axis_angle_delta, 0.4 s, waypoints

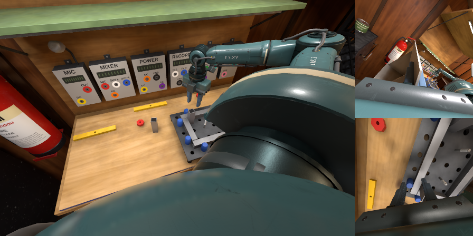R 341 -469 127, -1 3 -100, -100 -5 1, 40. L 294 539 409, 70 -71 -1, -62 -62 48, 3. Base. Head -49 48. Camera 81 -59 551, 44 -50 -74, -75 -66 0

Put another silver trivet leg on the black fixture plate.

right position: 6.4 10.1 -0.7; rotation: 0.18 0.09 0.98 25.6
left position: 0.0 0.0 0.1; rotation: -0.85 -0.52 0.02 0.8; gripper: 0.0
base: 0.0 0.0 0.0
